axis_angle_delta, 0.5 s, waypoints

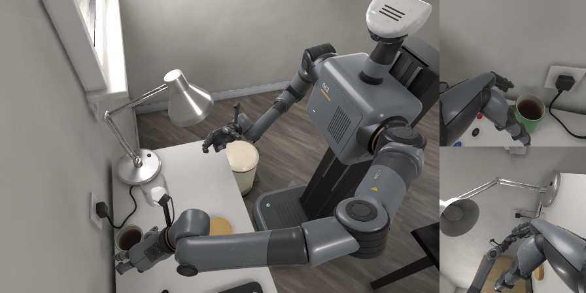R 474 -64 154, 14 85 51, 98 -3 -20, 96, tips 17 -13 122, 29 106 123, 6 107 124, -13 41 66. L 791 205 127, 28 -50 -82, -86 -51 1, 96, tips 17 13 122, 29 -104 124, 6 -107 125, -13 -40 66. Camera 656 490 856, -19 -60 -78, -96 27 2

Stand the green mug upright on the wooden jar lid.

right position: 0.1 -0.1 0.0; thumb: 0.0 0.0 0.0; index: 0.0 0.0 0.0; middle: 0.0 -0.1 0.0; ring: 0.0 0.0 0.0
left position: 2.2 -3.4 -4.4; rotation: 0.51 -0.57 0.64 0.1; gripper: 8.8; thumb: 0.0 -1.0 0.2; index: -0.1 0.8 0.1; middle: 0.0 0.9 0.0; ring: 0.0 0.0 0.0
